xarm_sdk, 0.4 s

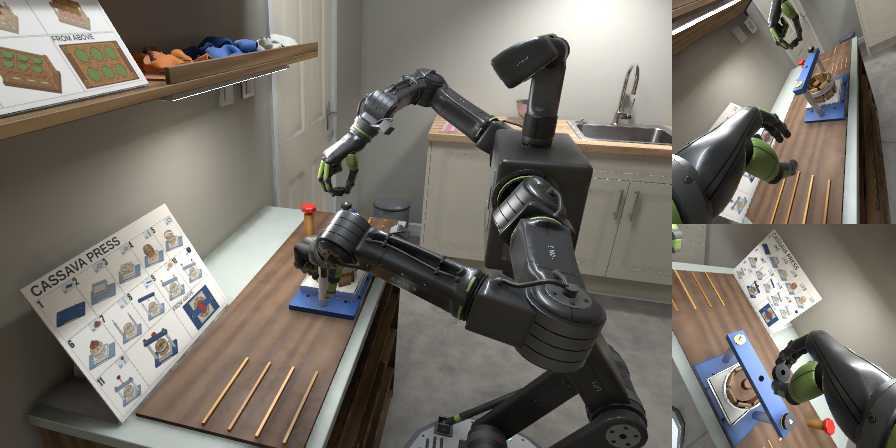R 454 -6 298, 0 0 -100, 87 49 0, 21, tips 15 28 124, 24 63 125, 7 64 125, -10 43 56, -22 41 51. L 391 333 238, 15 -21 -97, -56 79 -26, 35, tips 15 -22 124, 24 -72 125, 6 -72 125, -10 -40 66, -21 -39 60. Base. Camera 164 1076 699, 24 -88 -40, -96 -27 0
right.set_servo_cartesian([454.3, -5.9, 297.8, -180.0, 0.3, 119.6])
right.set_gripper_position(187)
right.move_thumb(15.2, 27.7, 124.1)
right.move_index(24.2, 63.2, 125.2)
right.move_middle(6.8, 64.5, 125.3)
right.move_ring(-9.8, 43.4, 55.6)
right.move_little(-22.0, 41.5, 50.8)
left.set_servo_cartesian([391.1, 333.4, 237.7, -165.0, -0.2, -144.8])
left.set_gripper_position(314)
left.move_thumb(15.0, -21.7, 124.1)
left.move_index(23.9, -72.0, 125.3)
left.move_middle(6.4, -72.2, 125.5)
left.move_ring(-9.9, -40.1, 65.6)
left.move_little(-21.4, -39.1, 59.7)
base.move(0.0, 0.0, 0.0)

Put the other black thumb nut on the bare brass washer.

right.set_servo_cartesian([462.0, 82.0, 336.4, -180.4, 0.2, 119.5])
right.set_gripper_position(59)
right.move_thumb(16.2, 43.8, 119.1)
right.move_index(22.7, 54.7, 122.5)
right.move_middle(6.3, 55.6, 122.1)
right.move_ring(-9.9, 43.6, 55.5)
right.move_little(-21.6, 41.5, 50.8)
left.set_servo_cartesian([391.2, 333.3, 237.7, -165.0, -0.3, -144.8])
left.set_gripper_position(316)
left.move_thumb(14.8, -21.5, 124.6)
left.move_index(23.7, -72.7, 125.7)
left.move_ring(-9.9, -40.2, 65.7)
left.move_little(-20.7, -39.1, 58.9)
base.move(0.0, -0.1, 0.0)
